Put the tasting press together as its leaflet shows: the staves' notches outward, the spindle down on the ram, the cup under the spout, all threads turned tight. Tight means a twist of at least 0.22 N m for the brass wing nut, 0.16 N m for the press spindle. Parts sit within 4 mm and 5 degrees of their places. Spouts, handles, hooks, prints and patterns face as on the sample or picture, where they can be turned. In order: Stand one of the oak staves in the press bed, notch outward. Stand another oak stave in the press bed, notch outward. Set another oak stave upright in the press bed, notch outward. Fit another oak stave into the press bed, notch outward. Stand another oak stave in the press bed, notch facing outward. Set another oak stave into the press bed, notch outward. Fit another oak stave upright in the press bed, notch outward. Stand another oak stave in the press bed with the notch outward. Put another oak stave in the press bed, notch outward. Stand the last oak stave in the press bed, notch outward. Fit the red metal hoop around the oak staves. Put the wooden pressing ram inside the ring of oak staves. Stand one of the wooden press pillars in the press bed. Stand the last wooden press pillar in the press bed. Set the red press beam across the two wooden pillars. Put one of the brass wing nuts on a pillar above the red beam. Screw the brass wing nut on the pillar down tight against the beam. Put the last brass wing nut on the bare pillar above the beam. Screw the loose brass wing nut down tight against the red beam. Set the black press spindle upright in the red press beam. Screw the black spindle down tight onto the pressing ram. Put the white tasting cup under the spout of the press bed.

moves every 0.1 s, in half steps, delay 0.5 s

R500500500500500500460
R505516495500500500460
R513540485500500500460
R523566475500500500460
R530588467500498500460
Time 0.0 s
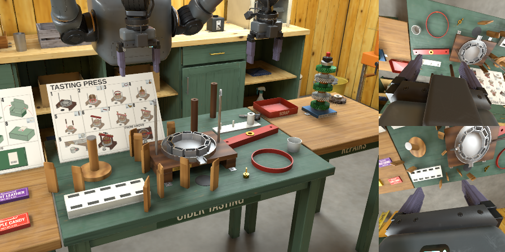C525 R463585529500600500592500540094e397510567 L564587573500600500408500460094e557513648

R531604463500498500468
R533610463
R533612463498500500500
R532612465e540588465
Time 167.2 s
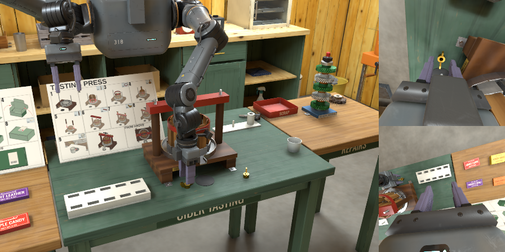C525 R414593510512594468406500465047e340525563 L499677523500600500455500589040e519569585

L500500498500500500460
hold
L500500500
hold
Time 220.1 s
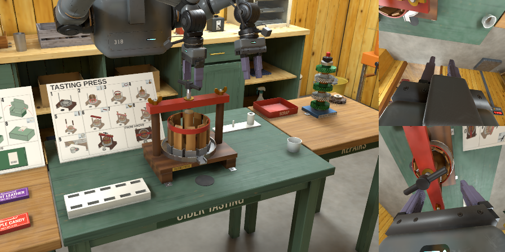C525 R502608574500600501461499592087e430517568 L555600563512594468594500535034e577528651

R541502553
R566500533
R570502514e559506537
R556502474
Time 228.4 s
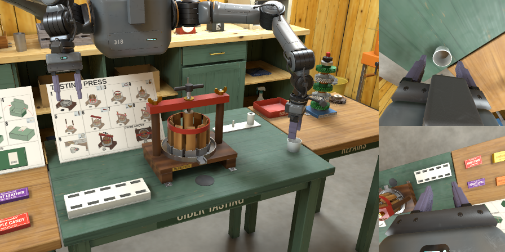C525 R414600511512594468406500466048e340522565 L605665590500600500544500590076e584561652

R500500500 L500514500
hold
hold
L500500500498500498475
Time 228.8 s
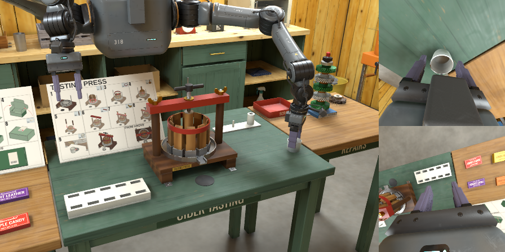C525 R414600511512594468406500466048e341522565 L606677590500600501544499590076e583567647

hold
L500500500500500500500
hold
hold
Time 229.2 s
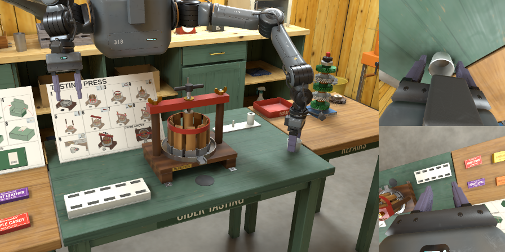C525 R414600511512594468406500466048e341522565 L606679590500600501544500590076e583568647

hold
hold
L500500500500500500493
L500500500500500500504
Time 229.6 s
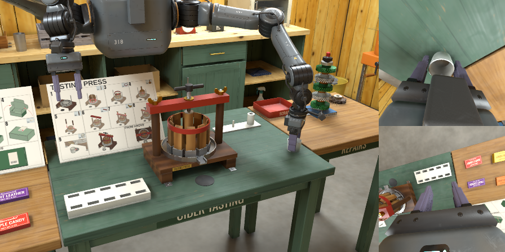C525 R414600511512594468406500466048e341522565 L606679590500600500544500590057e583568647

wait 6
L494482493500502500500
L486464480500504500500
L468464452500508500500
L447474423500512500500
L430482406502516500500e473490420
L423488404502516500500e464490414
L417490405500516500500
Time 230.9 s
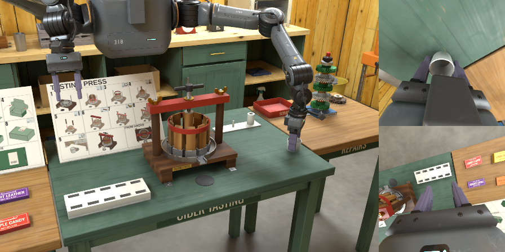C525 R414600511512594468406500466048e341522565 L605678589500600500545500589055e583567648

L412492408498516500500
L407494413498518500500
L404498420500518500500
L399498425500516500500
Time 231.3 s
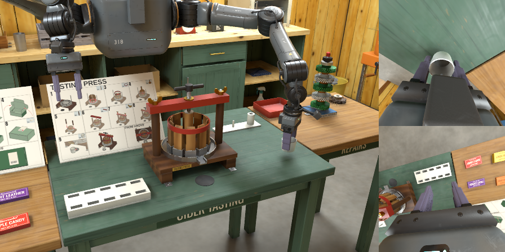C525 R414600511512594468406500466048e341522565 L594671575500600500552500585055e580564637

L396500432500516500500
L391502439500516500500
L388502443500516500500
L385504448500518500500e429506443
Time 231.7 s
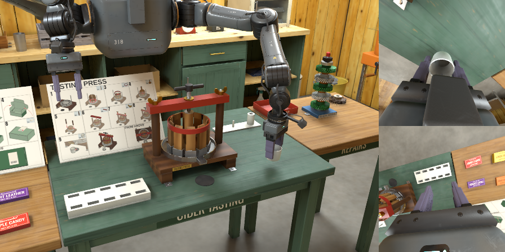C525 R414600511512594468406500466048e341522565 L575670554500600500563500578055e571565620

L384508452500518500500e424508446
L390512459500516500500e423512455
L401518467498514500500e431514463
L436526478498510500500
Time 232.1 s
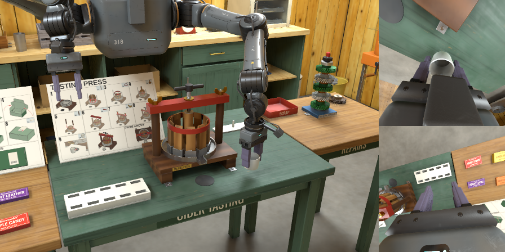C525 R414600511512594468406500466048e341522565 L549670538500600500573500568055e554567602

L470530492
L491520498
L498506498
hold
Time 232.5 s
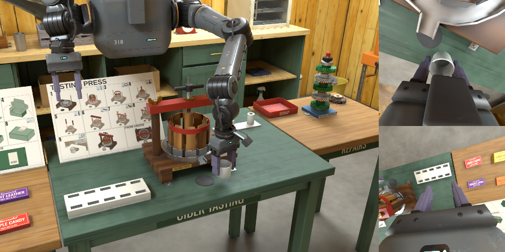C525 R414600511512594468406500466048e341522565 L527671529501600500580499559055e541569593

hold
hold
L495500515
L488502531500502500500
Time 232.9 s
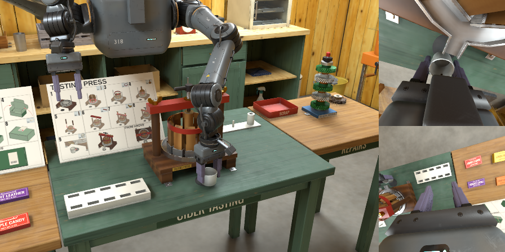C525 R414600511512594468406500466048e341522565 L518677526500600500583500556055e533573590

L486502533
L487502527
L493506516
L497510507502500502500
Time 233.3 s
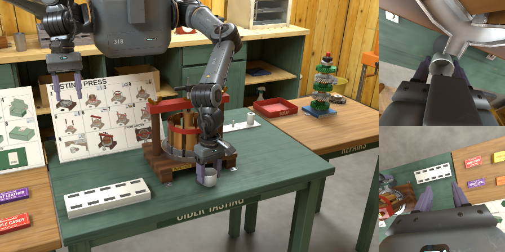C525 R414600511512594468406500466048e341522565 L517677526500600499583500556055e533573590

L500508500
L500502498500500500500
L500502500
hold
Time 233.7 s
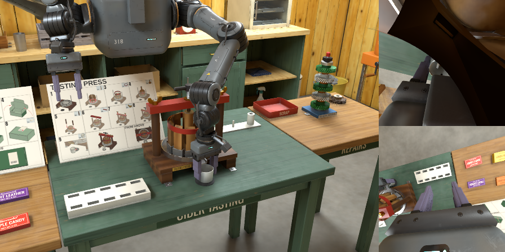C525 R414600511512594468406500466048e340522565 L515678533500600499583500555055e539572593

L500502500500500500514
hold
hold
hold
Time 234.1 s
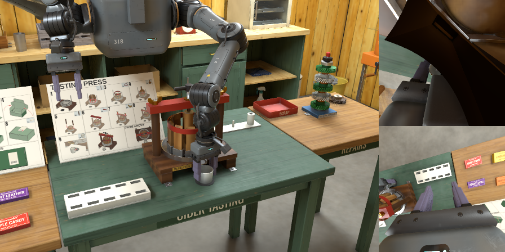C525 R414600511512594468406500466048e340522565 L515678533500600500583500555055e539573593

hold
hold
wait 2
L500474500
L500448502
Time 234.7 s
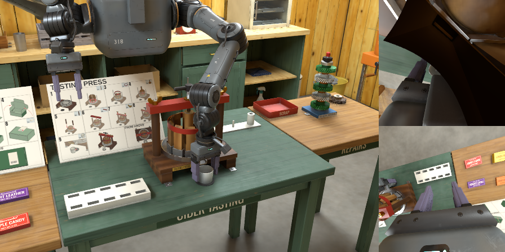C525 R414600511512594468406500466048e341522565 L515679533500600500583500555069e539573593

L504430501498502498500
L511422506498502498500
L526408517493504497500
L541398528489508496500
L550394537489510494500e569426559
L553394538489510494500
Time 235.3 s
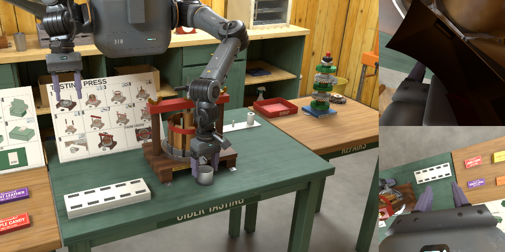C525 R414600511512594468406500466048e340522565 L515673533500600500583500555069e541569593

L555394540489510494500
L555396540489510494500e549426578
L557398541489508494500e541426581
L558398543489508494500e538440586
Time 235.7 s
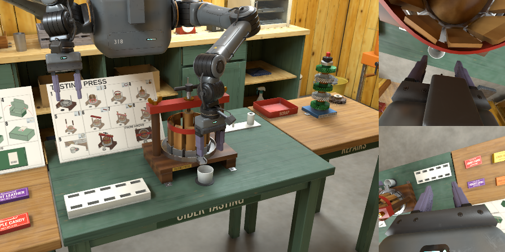C525 R414600511512594468406500466048e340522565 L520653537502600494585501552069e552557600

L560400545488510492500e531440592
L560404545488510492500e525450593
L558416543491508494500e524470589
L555434540493506495500e517476580
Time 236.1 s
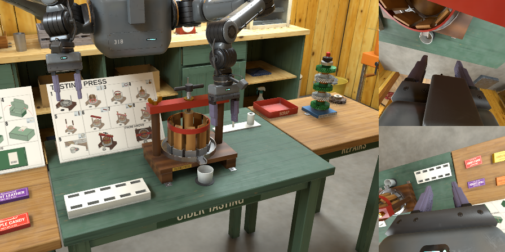C525 R414600511512594468406500466048e340522565 L532630545506599484589502545069e565541616

L541466530495504495500e512486559
L527494521495504497500e512502536
L512504510498502498500e508508517
hold
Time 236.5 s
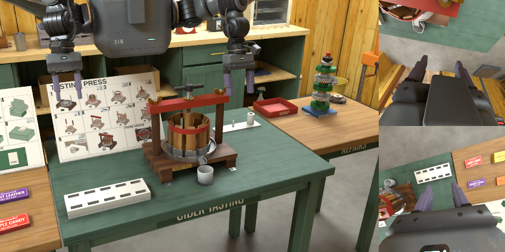C525 R414600511512594468406500466048e340522565 L545608555510596474592501538069e573528636

L500502500
hold
hold
hold
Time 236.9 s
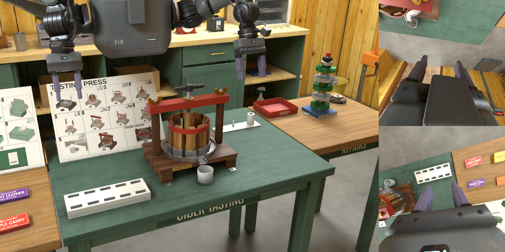C525 R414600511512594468406500466048e340522565 L554599562511594469594500534069e576526650

hold
hold
hold
hold
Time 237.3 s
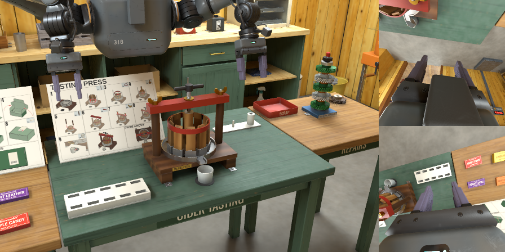C525 R414600511512594468406500466048e340522565 L555600562512594468594500535069e576527651

hold
hold
hold
hold
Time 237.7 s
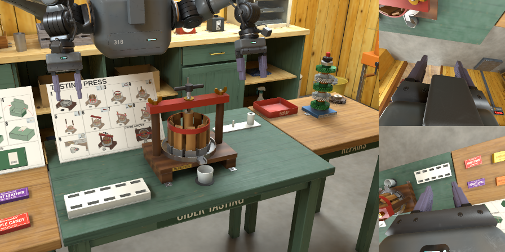C525 R414600511512594468406500466048e341522565 L555600562512594468594500535069e576527651

hold
hold
hold
hold
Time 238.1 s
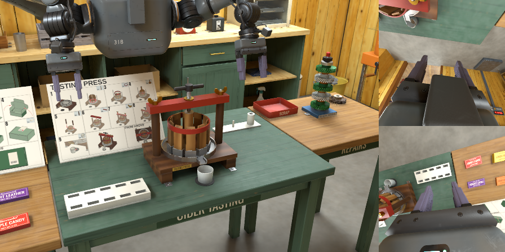C525 R414600511512594468406500466048e341522565 L555600562512594468594500535069e576527651

done
